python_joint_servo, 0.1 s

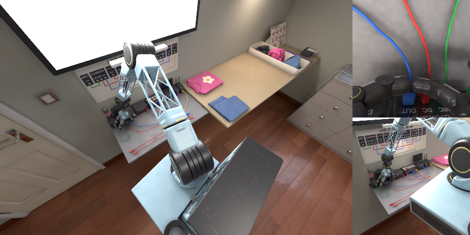R joints 20 62 21 97 -27 23 -69, 747 -15 30, 6 13 -99, 11 98 14, 0, tips 0 -12 158, 30 97 175, 0 9 160, -30 109 168. Torso joints 633. Base. Camera -11 151 994, 41 -42 -81, -72 -69 0
arm.servo_j([0.344, 1.081, 0.359, 1.696, -0.464, 0.397, -1.201])
arm.gripper.move(0.000)
arm.move_thumb(0.000, -0.012, 0.158)
arm.move_index(0.030, 0.097, 0.175)
arm.move_middle(0.000, 0.009, 0.160)
arm.move_ring(-0.030, 0.109, 0.168)
torso.move(0.633)
base.move(0.000, 0.000, 0.000)

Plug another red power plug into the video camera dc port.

arm.servo_j([0.319, 1.085, 0.339, 1.668, -0.462, 0.412, -1.179])
arm.move_thumb(0.000, -0.002, 0.152)
arm.move_index(0.030, 0.096, 0.176)
arm.move_middle(0.000, -0.008, 0.150)
arm.move_ring(-0.030, 0.102, 0.173)
